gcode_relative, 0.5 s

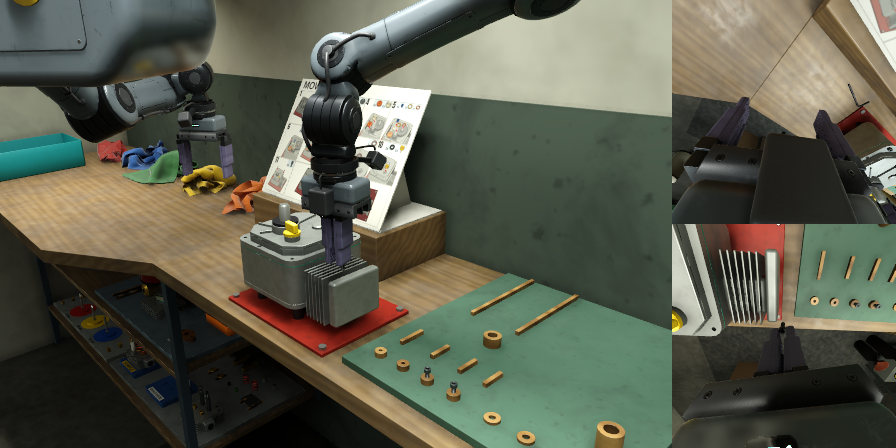R 261 -205 170, 0 0 -100, -27 -96 0, 9. L 590 230 193, 0 0 -100, 0 -100 0, 94. Base. Camera -513 -499 521, 88 34 -34, 34 -94 -4

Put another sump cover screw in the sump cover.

T1 G91 G1 X27.7 Y67.6 Z39.7 A0.2 B0.3 C40.1 S6.3
